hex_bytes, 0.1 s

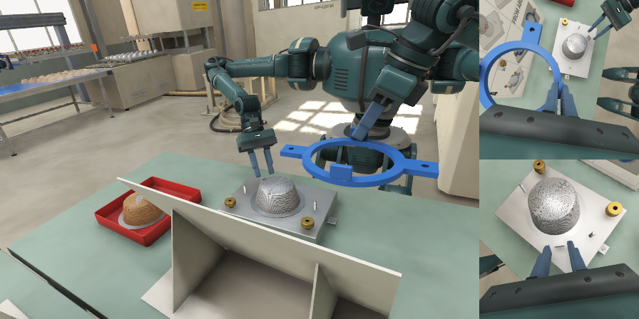R 27 409 706, 15 83 -53, -95 -3 -31, 32. L 197 203 463, -37 91 21, 51 1 86, 7. Base. Camera 478, -5 45 89, 99 11 0

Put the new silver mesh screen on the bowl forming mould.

80D86379582E76D619AF586A8798D5800800800FFF800800800
